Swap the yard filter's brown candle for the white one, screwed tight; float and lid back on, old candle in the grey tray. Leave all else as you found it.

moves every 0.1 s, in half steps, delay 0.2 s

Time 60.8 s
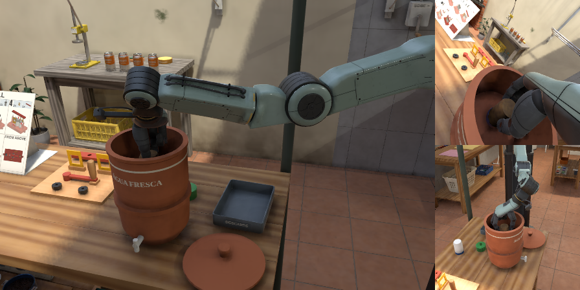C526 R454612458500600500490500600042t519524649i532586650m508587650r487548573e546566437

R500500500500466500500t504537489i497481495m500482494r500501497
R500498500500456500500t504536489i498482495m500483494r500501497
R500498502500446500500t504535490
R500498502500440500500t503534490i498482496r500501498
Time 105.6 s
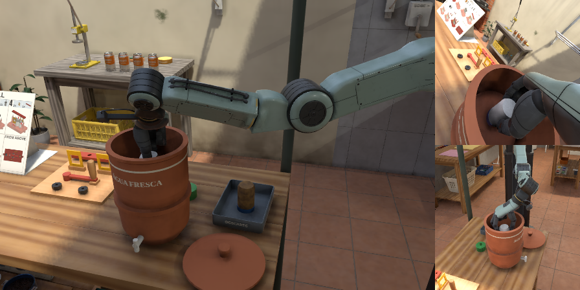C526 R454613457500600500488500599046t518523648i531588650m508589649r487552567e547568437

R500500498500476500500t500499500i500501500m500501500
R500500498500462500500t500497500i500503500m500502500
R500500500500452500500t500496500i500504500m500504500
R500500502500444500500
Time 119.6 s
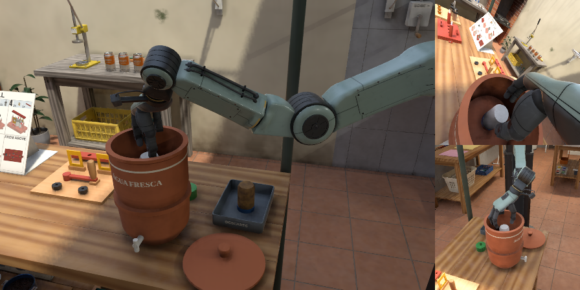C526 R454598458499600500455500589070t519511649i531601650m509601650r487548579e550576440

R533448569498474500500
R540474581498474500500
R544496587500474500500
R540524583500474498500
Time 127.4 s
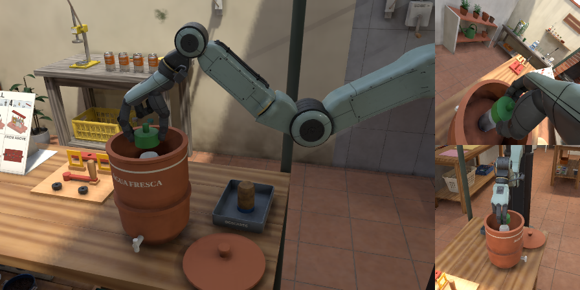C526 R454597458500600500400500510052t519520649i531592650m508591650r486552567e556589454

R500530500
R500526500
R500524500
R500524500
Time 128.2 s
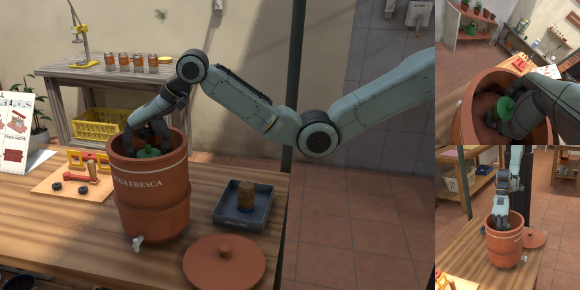C526 R454611458500600500400500510052t519520649i531592650m508591650r486552567e560594454

Rt502518497i499491499m500491498
Rt501506500i500497500m500497500
Rt500499500i500501500m500501500
hold
Ri500501500m500501500
R500496500t500499500i500501500m500501500
R500476500t500498500i500503500m500503500
R500450498t500494500i500506500m500507500r500498504
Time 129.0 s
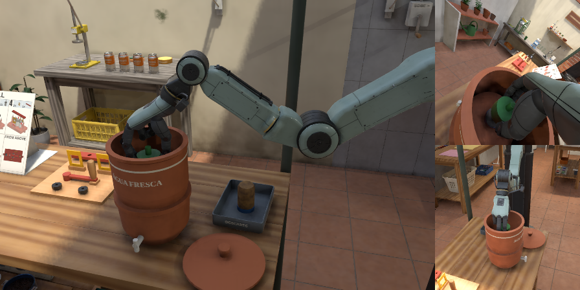C526 R454610458500600500400500510057t519518649i531594650m508593650r486552567e560594454

R504426496t500495500m500505500r500497507
R511416493t500504500i499497500m500497500r500497512
R528426478
R549444463t500506500i500495500m500495500
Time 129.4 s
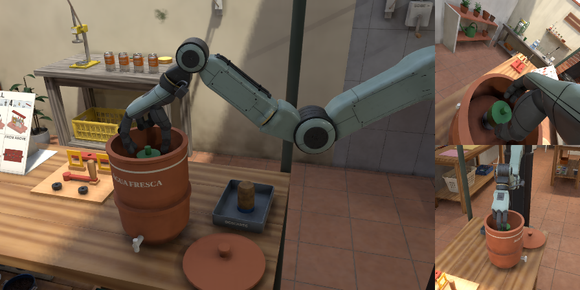C526 R454598457499600500400499510067t519513649i531599650m508599650r487549573e556588454

R566468449500498500500t500504500r500500501
R577486439500498502500t501512498i500494499m500494498r500501497
R583502438500500506500t500501500i500499500m500499500r500501500
R583514438499500508500t500497500m500501500r500500501
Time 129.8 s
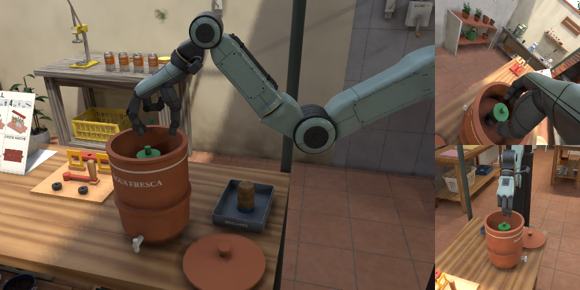C526 R466587448498600500400498509053t519520649i531594650m508593650r487548580e559594448

R581528440498500504500
R576538441498500502500
R568554447
R559570454500498494500
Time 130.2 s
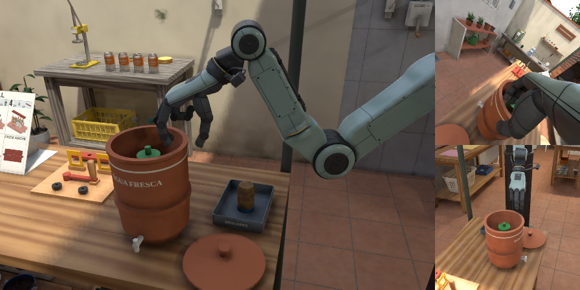C526 R484591435491600499401491510053t520520648i531593650m508592650r487549580e571608440

R547582461501498490500
R536590469501500488500
R528596476501500490500
R523600482501500492500
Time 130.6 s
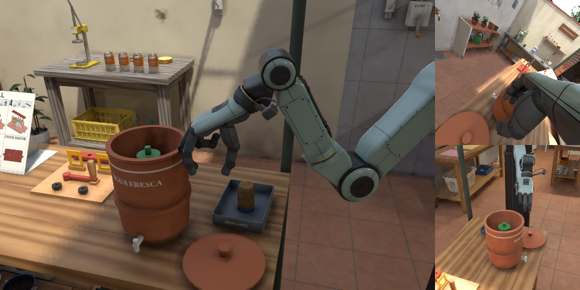C526 R496607425495600500401495509053t520520648i531593650m508592650r487549580e585619437

R517600487
R513598491500500498500
R508592495
R504578496
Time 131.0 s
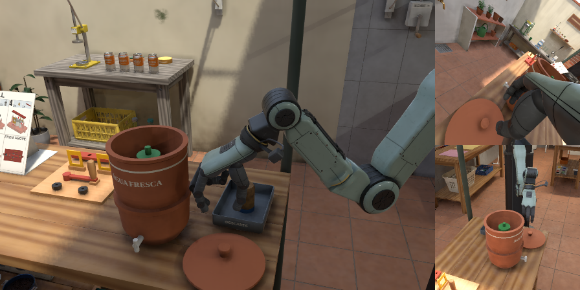C526 R501629422500600500400500509053t520520648i531593650m508592650r487549580e598627438

R502556498
R500536500
R500518500
hold
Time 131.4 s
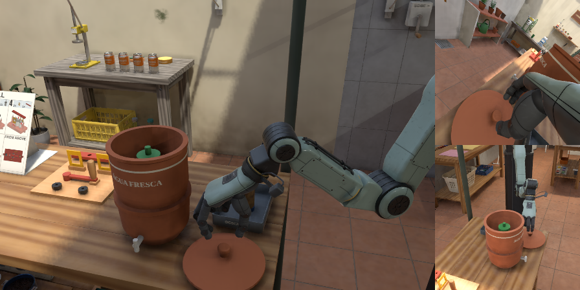C526 R502644421500600500400500509053t520520648i531593650m508592650r487549580e605630439

R500500500
hold
hold
R500524502t500503500i500496500m500497500
R500546502t500507500i500493500m500494500
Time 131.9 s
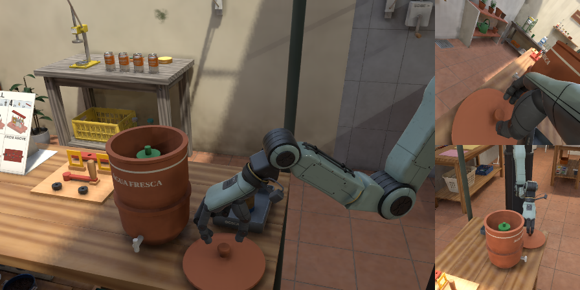C526 R502646421500600500400500509053t520520648i531593650m508592650r487549580e606630439

R500548502t500510500i500490500m500491500
R500536500t500511500i500490500m500490500
R500520500t500510500i500489500m500489500
Rt500509500i500494500m500489500
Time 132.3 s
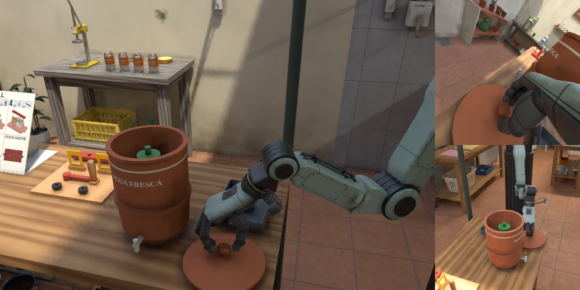C526 R502655421500600500400500509033t520530648i531582650m508583650r487549580e609632440

Rt500497500i500494500m500495500
Rt500506499i499495499m500497499
Rt502521493i498489496m499491495r500500497
Rt504536487i497484494m499485493r500500496
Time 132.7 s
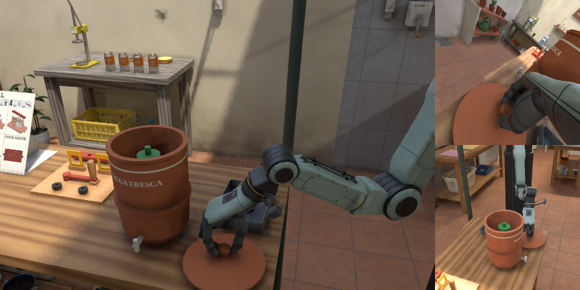C526 R502655421500600500400500509025t520531649i531576651m508576650r487549580e609632440

Rt504539485i497482493m499484492
Ri497480493m499482492r500500497
R500496500r500500497
R500474500500498500500r500500497
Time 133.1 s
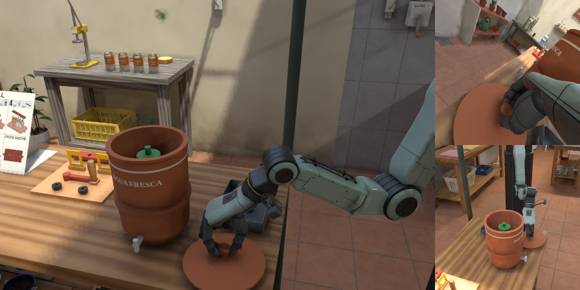C526 R502656421500600500400500509022t520534648i531575650m508575649r487549575e610632440

R500446500500496500500r500501497
R498414502500494502500r500501497
R500394502500492502500
R500386500498492502500r500501497
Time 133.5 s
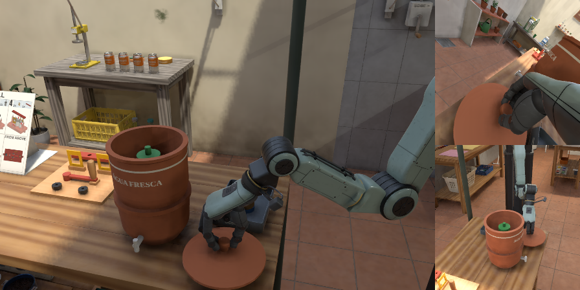C526 R502646421500600500400500507022t519534648i531575650m508575650r487549571e606630440

R500388498498492504500
R502390500499492508500
R502390500499492512500r500501499
R502390500497494516500
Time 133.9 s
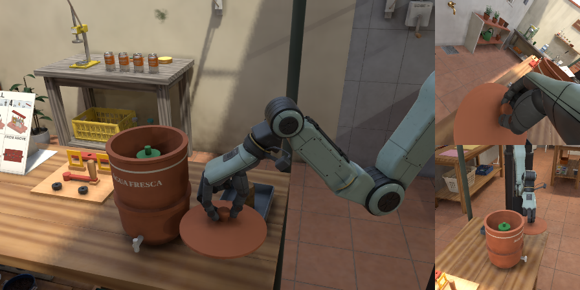C526 R502622421496600499400496501022t519534648i531575650m508575649r487550568e595625438

R502390502497494516500
R496394500499494512500
R484396495499496508500
R461408489500498504500
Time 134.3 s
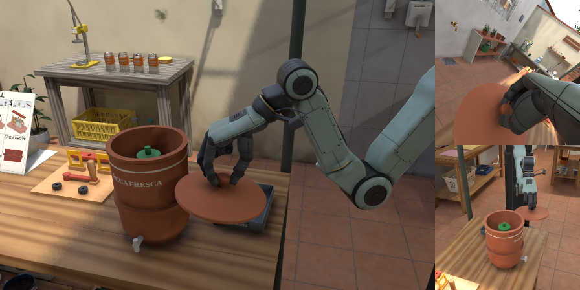C526 R501599421485599497401485496022t519534648i531575650m508575649r486551568e585619437

R439424484500498502500
R419444478500498498500
R410460475500498496500
R410474475500498494500
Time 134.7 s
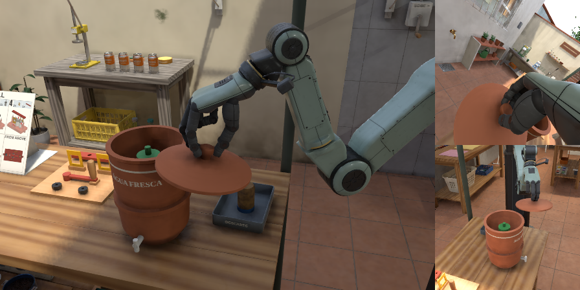C526 R488583418485599497401484494022t519534648i531575650m508575649r486551568e569605434

R411482479503500492500
R414486494503502490500
R417486510501502490500
R426484531501504490500
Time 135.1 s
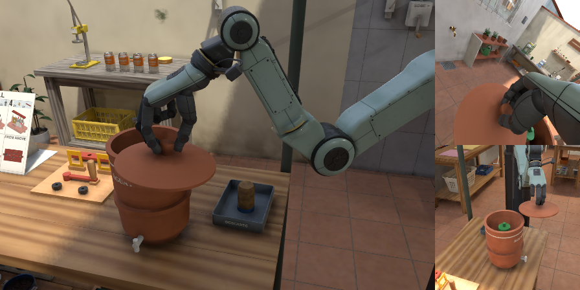C526 R469579414493600499400493494022t519534648i531575650m508575649r486551568e557589431

R440482558500506494500
R456482581500506498500t504536486i497481493m499484493
R477486599500506500500
R492488606
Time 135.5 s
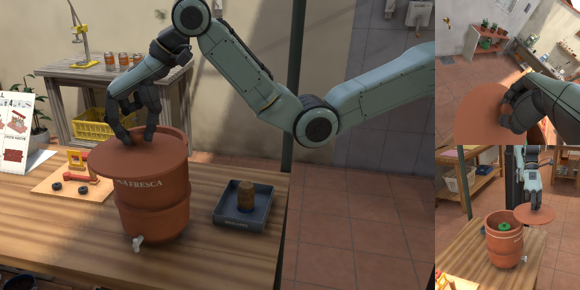C526 R455576425501600500400501497022t519534648i531575650m507575649r486551568e549575438

R500492604500502502500
R503500598
R504514586
R501522566
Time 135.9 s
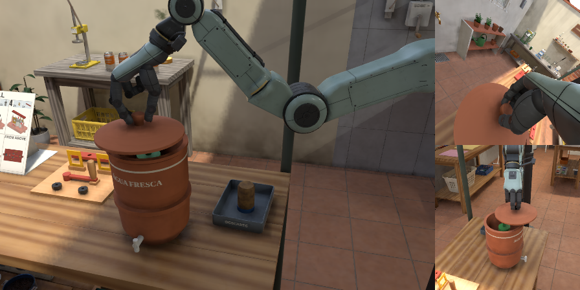C526 R454576448500600499400500499021t519534648i531575650m507575649r486551568e549575451

R501524538
R503520514
R502508502
R502498500
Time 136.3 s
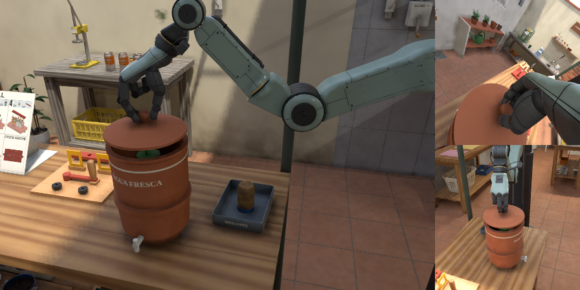C526 R454582458500600499400500499021t519534648i531575650m507575649r486551568e551578457

hold
hold
hold
hold
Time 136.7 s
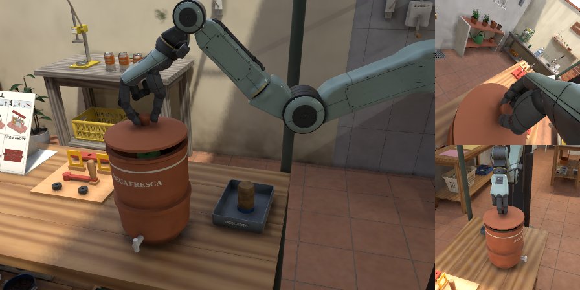C526 R454582458500600500400500499021t519534648i531575650m507575649r486551568e551579457

hold
hold
R502494500
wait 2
R502504498
R502514498
R502516500
R502510500
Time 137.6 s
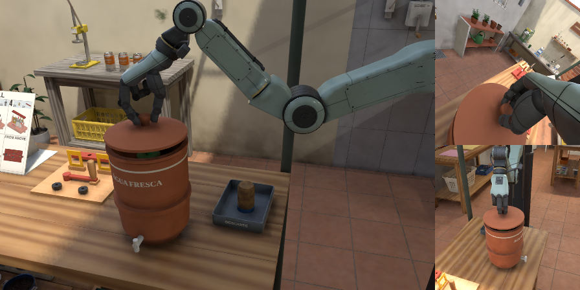C526 R454584458500600500400500499021t519534648i531575650m507575649r486551568e551580456

R502508500
R502506500
R502502500
hold
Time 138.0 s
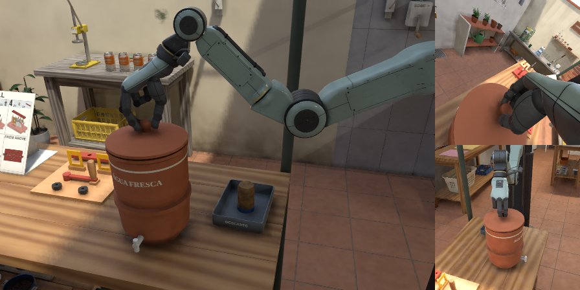C526 R454587458500600500400500499021t519534648i531575650m507575649r486551568e552582456

hold
R500500500t502519495i499490497m501492497
R500498500t500499500i500499500m500499500
R502498500500498500500i500501500m500501500
hold
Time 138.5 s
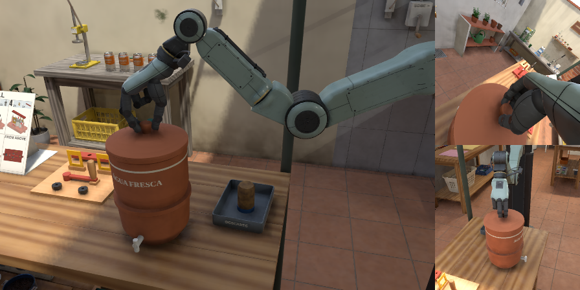C526 R454587458500600500400500499023t519533649i531575650m507575650r486551568e552582456

Rt500500499i499501500m500501500
hold
Rt500496500i500505500m500505500r500500501
R500496500t500498500i500504499m500504499r500499503
R500478500t500496500i500507499m501506499r500498506
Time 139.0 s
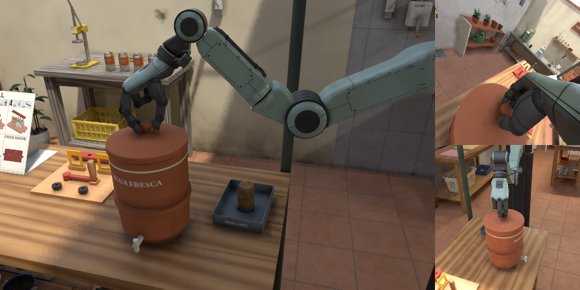C526 R454587458500600500400500498028t519531648i531579651m507578650r486551568e552582456

R500456500t501495500i500507499m501507500r500499506
R503432508t501492500i500509500m501509500r500499506
R511420521t500490501i500509501m500510501r500499505
R519426543t500489500i500510500m500511500r500499504
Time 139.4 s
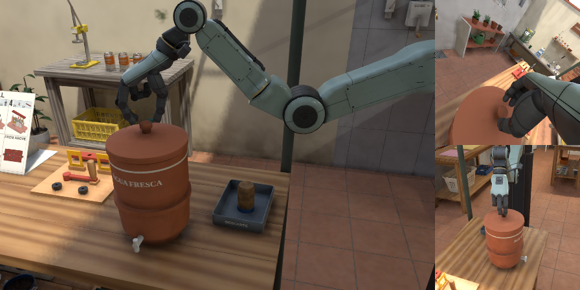C526 R454578458500600500400500498044t520524648i531588649m508588649r487549575e550576457

R528442562t500489500i500510500m500511500
R533462577t500489500i500510500m500511500
R534480583t500489500i500511500m500510500r500500501
R533490577t500489500i500511500m500510500
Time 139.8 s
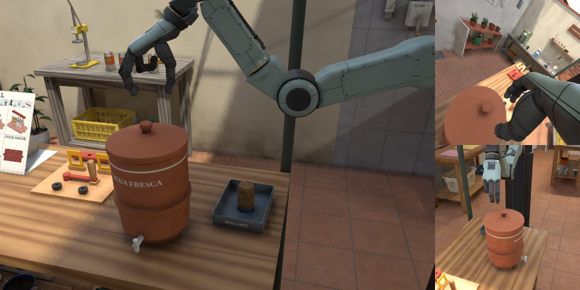C526 R460565471500600500400500498072t519511649i531601650m508602650r487548579e549570466

R527492566t500489500i500511500m500511500
R519494545t500489500i500510500m500511500
R512498527t500490500i500508500m500511500
R507500515t500491499i500506500m500510500
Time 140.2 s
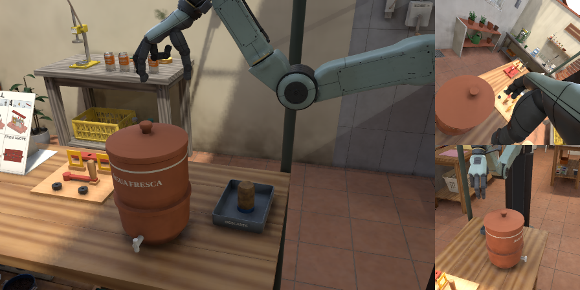C526 R466563486500600499400500498101t519496649i531616650m508616650r487548580e551570475

Ri500504500
Ri500504499
hold
hold
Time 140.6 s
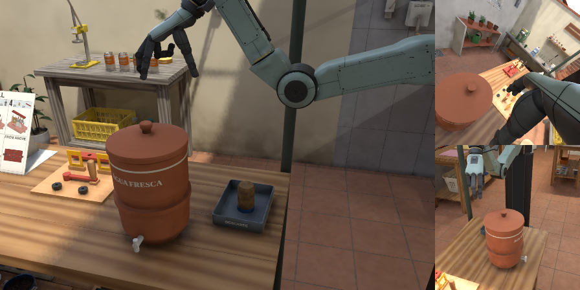C526 R467563488500600500400500498115t519487648i531624650m508626650r487548580e551570476

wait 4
R498500500
hold
R500500500
hold
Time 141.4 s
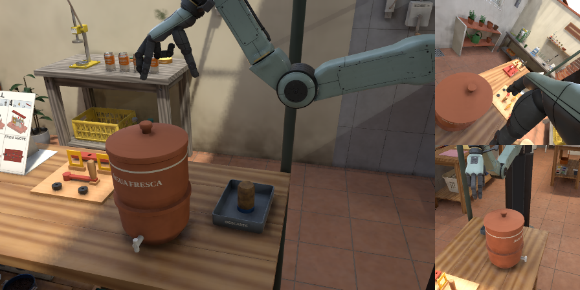C526 R467563488500600500400500498115t519487647i531622650m508626650r487548580e551570476

hold
hold
hold
hold
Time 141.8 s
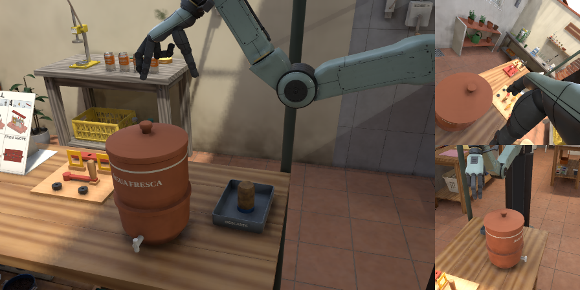C526 R467563488500600500400500498115t519487647i531622650m508626650r487548580e551570476

hold
hold
hold
hold
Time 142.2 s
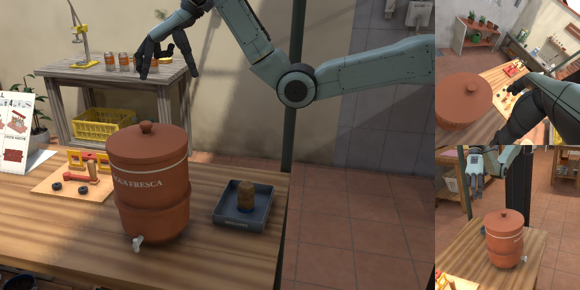C526 R467563488500600500400500498115t519487647i531622650m508626650r487548580e551570476

done
